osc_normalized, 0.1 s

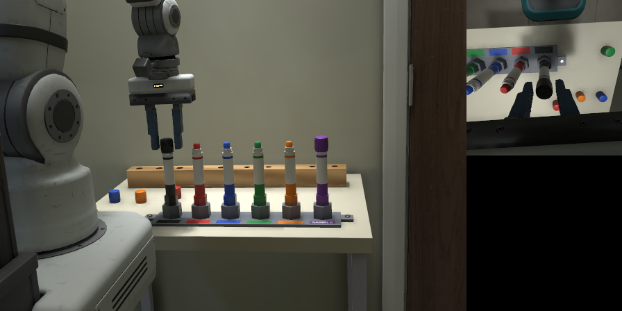R 394 -79 148, 0 0 -100, -3 100 0, 32. Base. Camera -590 -374 353, 96 17 -23, 16 -99 -5

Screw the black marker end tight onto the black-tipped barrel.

[0.000, 0.000, 0.000, 0.000, 0.000, 0.313, 0.41, 0.000, 0.000, 0.000]
